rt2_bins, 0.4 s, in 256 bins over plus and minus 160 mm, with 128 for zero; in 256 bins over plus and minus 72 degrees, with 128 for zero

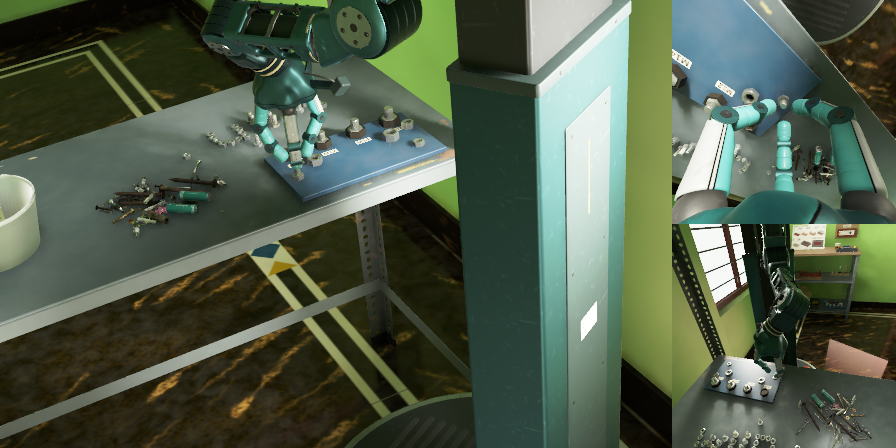R 339 -81 754, 0 0 -100, 29 96 0, 23, tips 0 -20 153, 17 10 152, -17 10 153. Base. Camera -648 1034 1566, 54 -65 -54, -81 -57 -12

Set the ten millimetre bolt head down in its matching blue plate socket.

0 129 128 112 128 128 130 215 128 128 128 128 128 128 128 128 128 128 128 128
